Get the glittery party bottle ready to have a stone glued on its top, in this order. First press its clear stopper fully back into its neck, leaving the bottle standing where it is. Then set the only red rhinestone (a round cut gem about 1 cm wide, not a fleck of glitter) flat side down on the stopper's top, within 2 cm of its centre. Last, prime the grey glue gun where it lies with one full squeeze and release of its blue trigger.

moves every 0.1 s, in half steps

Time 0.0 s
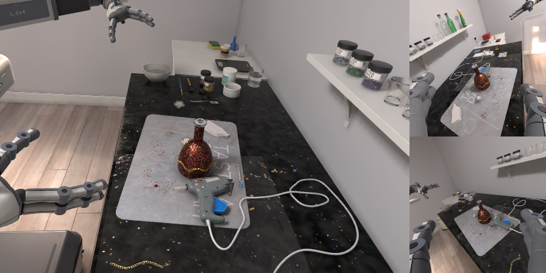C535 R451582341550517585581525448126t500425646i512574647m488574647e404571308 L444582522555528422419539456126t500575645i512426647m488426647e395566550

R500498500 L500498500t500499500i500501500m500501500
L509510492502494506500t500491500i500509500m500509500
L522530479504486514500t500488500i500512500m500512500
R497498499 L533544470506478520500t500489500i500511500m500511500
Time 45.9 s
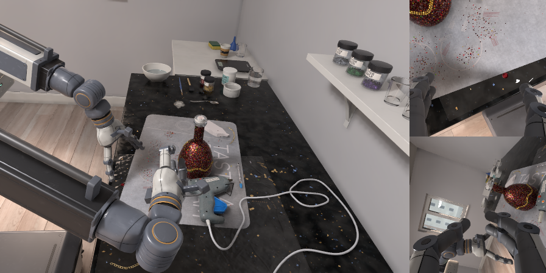C535 R492613388503505600536593494022t500480646i512519647m488519647e467603335 L452660438537593501458517411126t500575646i512426647m488426647e407596444

L517500508
L534504516
L536512520
L527516516
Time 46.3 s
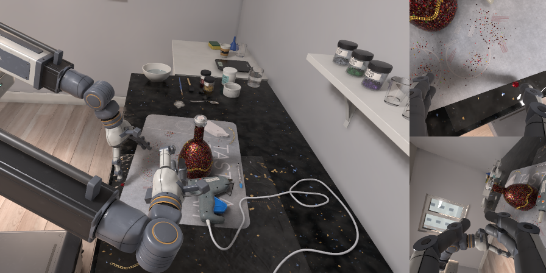C535 R492613388503505600536593494022t500480646i512519647m488519647e467603335 L459662441537593501458517411126t500575646i512426647m488426647e412597446

L513520509
L503520505
L499516503
L498512501
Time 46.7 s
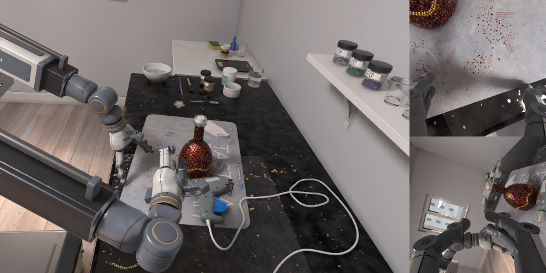C535 R492613388503505600536593494022t500480646i512519647m488519647e467603335 L460667442537593501458517411126t500575646i512426647m488426647e414601447

L497508499
L497504499
L493504500
L487502499t500501500
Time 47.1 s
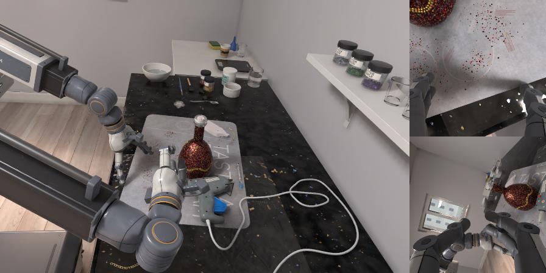C535 R492613388503505600536593494022t500480646i512519647m488519647e467603335 L459667442537593500458516411126t500575645i512426647m488426647e414602447

L481502500
L478502500
L478500500t500498501
L481500500
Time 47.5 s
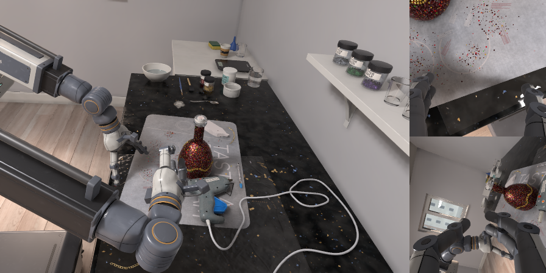C535 R492613388503505600536593494022t500480646i512519647m488519647e467604335 L455667442537593500458516411126t500577645i512426647m488426647e410601447

L484502501
L487502499t500497501
L490502499
L491502501
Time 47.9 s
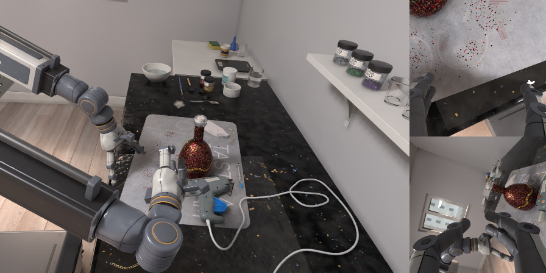C535 R492613388503505600536593494022t500480646i512519647m488519647e467603335 L453667442537593500458516411126t500575645i512426647m488426647e408601447

hold
L497500502
L498492501
L498482501
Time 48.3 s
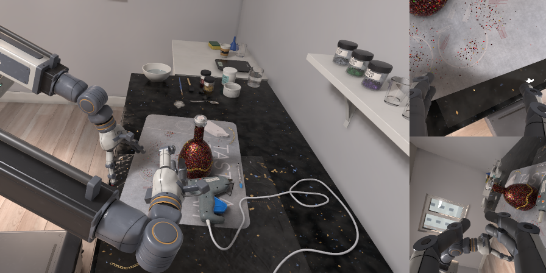C535 R492613388503505600536593494022t500480646i512519647m488519647e467604335 L453667442537593500458517411126t500574646i512426647m488426647e407601447

L499466498
L501456497t500501500
L500468500
hold
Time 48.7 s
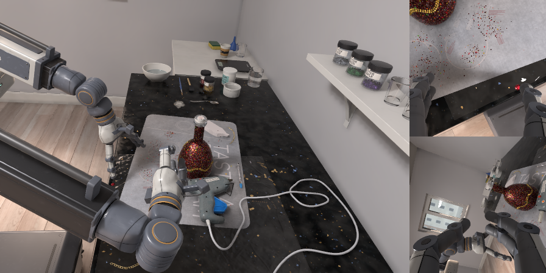C535 R492613388503505600536593494022t500480646i512519647m488519647e467603335 L453660442537593501458517411126t500575646i512426647m488426647e407596446

hold
hold
R490500506485498495500 L517478496
R480502513470498491500 L534456497
R475502516464498488500 L539438513499494498500
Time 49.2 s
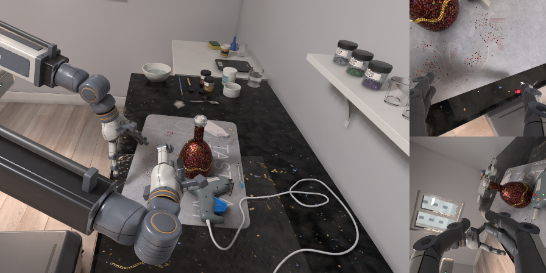C535 R491614389503515599539591485022t500480646i512519647m488519647e465599337 L457656441537593501458517411126t500575646i512426647m488426647e410592446

R474504519464498488500 L533430533497488499500
R476504518465498489500 L525424550494482499500
R476504518465498489500 L520422561494478499500
R475504516465496489500 L516420566494476499500
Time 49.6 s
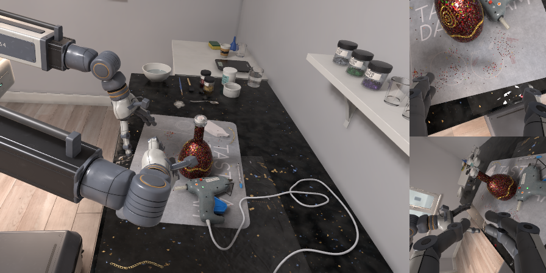C535 R486616392504540591546580463022t500480646i512519647m488519647e459587344 L463640451537593502469515406126t500575646i512426647m488426647e415581453

R476504518464496488500 L514420567496476498500
R476506518464498488500 L514422567496476498500
R474504519465498489500 L514422567494478499500
R473504517465498489500 L514422567494478499500
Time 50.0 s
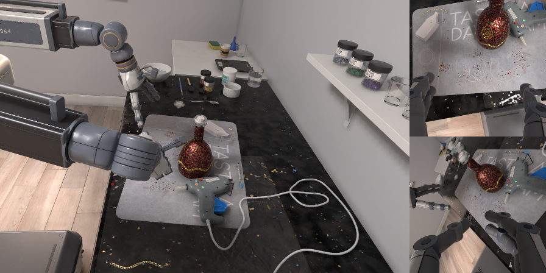C535 R481618396506563578554564444022t500480646i512519647m488519647e452578354 L466624465537593505486511402126t500575646i512426647m488426647e418568463

R476506518465496489500 L514422567496476498500
R476506518464496488500 L513422565496476498500
R476506518464498488500 L515422564494476499500
R474504519465498489500 L515422564494478499500
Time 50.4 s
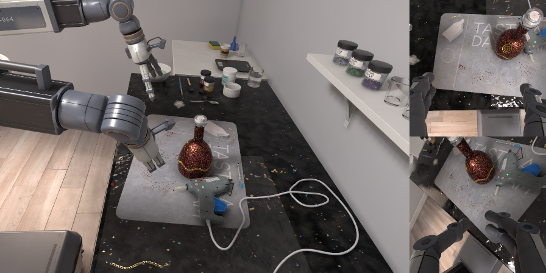C535 R476620399511580558560542431022t500480646i512519647m488519647e444571366 L470607479537593508504507400126t500575646i512426647m488426647e422555472

R474506519465498489500 L515424564497478499500
R474506519465498489500 L513430561497478499500
R473506517466498488500 L511436555496482498500
R473506517466496488500 L510444546496484498500
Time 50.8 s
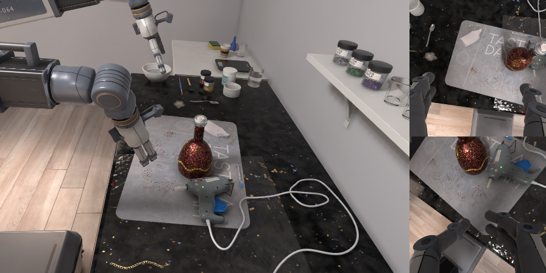C535 R471622402517592536563518425022t500480646i512519647m488519647e435567380 L473592492536593510519503402126t500575646i512426647m488426647e427542482

R474506519465496489500 L508454535497488499500
R476508518464498488500 L503474519500492500500
R476508518464498488500
R474508519465498489500 L497498499500500500500
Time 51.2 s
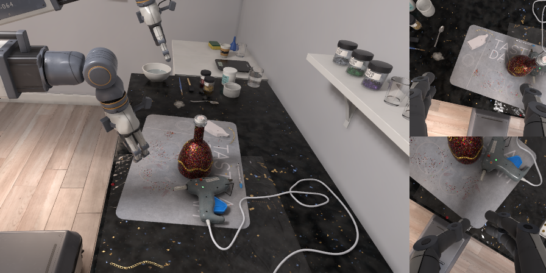C535 R466625406524596511565492425022t500480646i512519647m488519647e426567394 L474587497536593511525502403126t500575646i512426647m488426647e429537485

R474508519465498489500
R474510519465498489500
R475510516465498489500
R475510516465498489500
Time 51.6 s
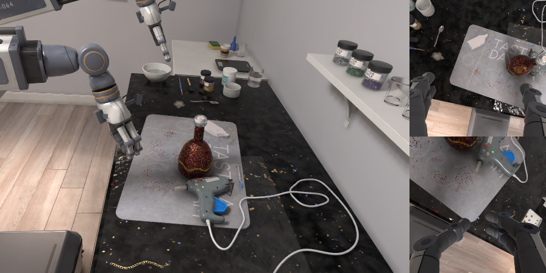C535 R461627409532594486565468431022t500480646i512519647m488519647e418570408 L474587497536593511525502403126t500575646i512426647m488426647e429537486

R473508517465496489500
R474510519465496489500
R476510518465498489500
R476510518466498488500
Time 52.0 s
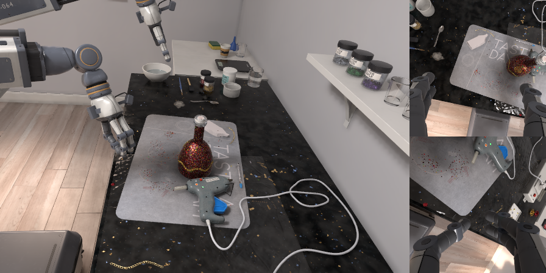C535 R456629413540584463563446444022t500480646i512519647m488519647e410576422 L474587497536593511525502403126t500575646i512426647m488426647e429538486

R475510516466498488500
R475510516465498489500
R475510516465498489500
R475512516465498489500
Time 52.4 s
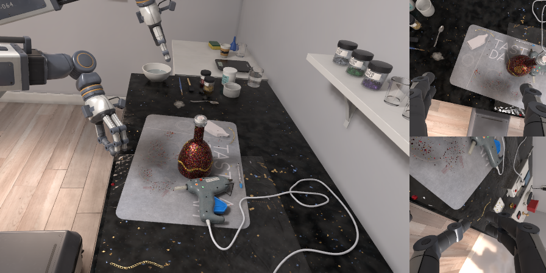C535 R451631416547568444558428462022t500480646i512519647m488519647e403585434 L474587497536593511525502403126t500575646i512426647m488426647e429538486

R476512515467498490500
R485506510479498492500
hold
hold
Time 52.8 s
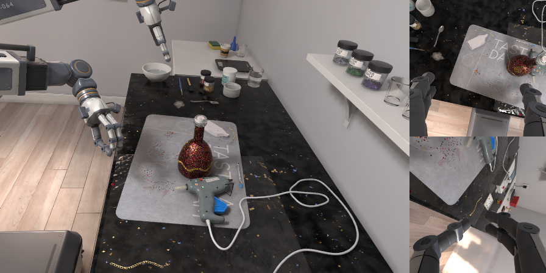C535 R448633418552555435554420475022t500480646i512519647m488519647e400592440 L474587497536593511525502403126t500575646i512426647m488426647e429538486

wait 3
R499498498
hold
hold
R499502498 L499500498
